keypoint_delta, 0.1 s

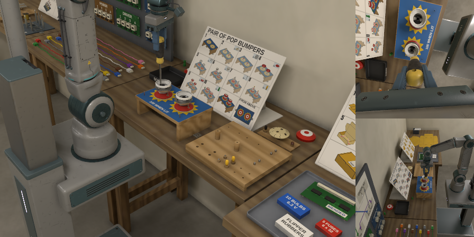R -59 556 1385, -1 100 4, -54 2 -84, 31. Base. Camera 821, 1 53 85, 100 -1 0

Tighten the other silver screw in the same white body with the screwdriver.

R498501500511501479494500525 B500500500
